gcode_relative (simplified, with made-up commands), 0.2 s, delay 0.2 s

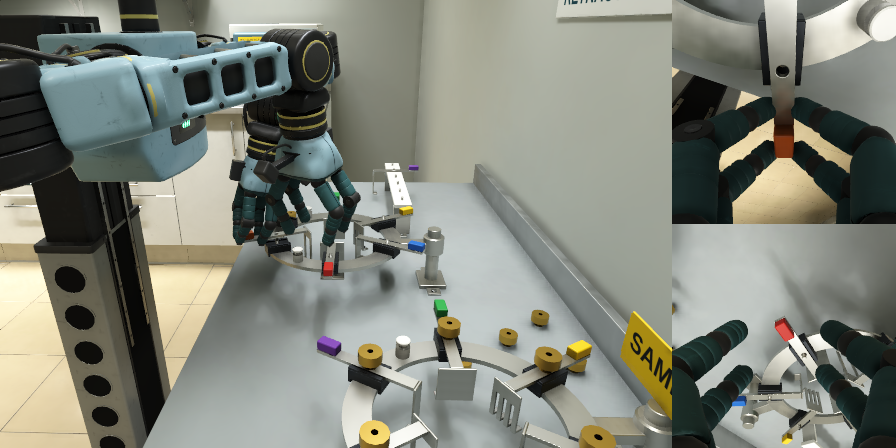R 362 -261 198, 8 13 -99, -86 52 0, 49, tips 19 -32 131, 19 33 131, -19 32 131, -19 -32 131. L 242 -143 128, -23 -10 -97, 39 -92 1, 7, tips 19 11 129, 19 -12 130, -19 -11 131, -19 12 130. Base. Camera 408 -861 452, -3 92 -39, 100 3 0

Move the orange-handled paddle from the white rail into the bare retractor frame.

T2 G91 G1 X0.0 Y-0.4 Z-4.3 A0.0 B0.0 C0.0 S0.0
